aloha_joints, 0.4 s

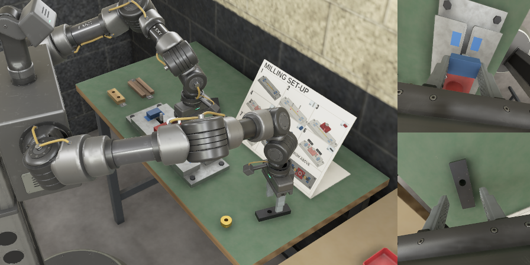R joints 106 24 -130 62 -65 28 -48, 651 -343 62, 0 1 -100, 5 100 1, 54. L joints 113 -8 -109 82 -71 25 106, 509 -42 132, 0 1 -100, -96 -27 0, 47. Torso joints 696. Base. Camera 108 -1228 1163, 26 73 -64, 94 -34 -1
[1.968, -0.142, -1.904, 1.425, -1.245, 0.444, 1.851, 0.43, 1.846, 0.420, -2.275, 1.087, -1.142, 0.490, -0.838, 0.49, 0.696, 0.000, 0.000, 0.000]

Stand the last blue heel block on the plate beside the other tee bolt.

[1.899, -0.194, -1.960, 1.376, -1.181, 0.399, 1.850, 0.34, 1.847, 0.422, -2.273, 1.092, -1.142, 0.487, -0.836, 0.49, 0.696, 0.000, 0.000, 0.000]
